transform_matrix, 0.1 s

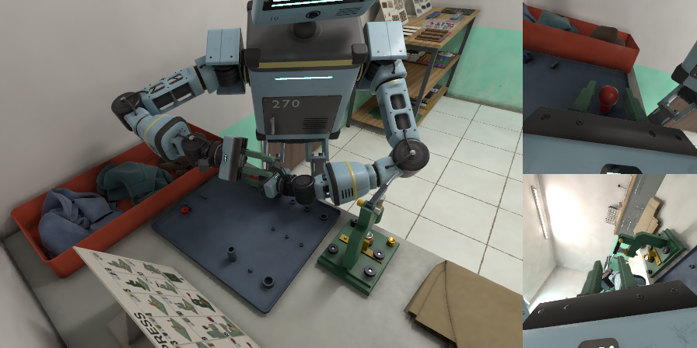R 469 -105 260, 36 93 0, 46 -18 -87, 28. L 260 -165 52, -57 -79 -22, -81 59 0, 49. Base. Camera 1027 -79 701, -77 -6 -64, -4 100 -5
right matrix: 0.807 0.465 0.364 0.469 -0.314 -0.184 0.931 -0.105 0.500 -0.866 -0.003 0.260; gripper: 0.028
left matrix: -0.130 -0.809 -0.574 0.260 -0.172 0.588 -0.790 -0.165 0.976 -0.004 -0.216 0.052; gripper: 0.049
base: 0.000 0.000 0.000

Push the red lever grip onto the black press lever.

right matrix: 0.807 0.466 0.364 0.469 -0.315 -0.183 0.931 -0.105 0.501 -0.866 -0.001 0.260
left matrix: -0.131 -0.809 -0.573 0.260 -0.173 0.588 -0.791 -0.165 0.976 -0.005 -0.217 0.041
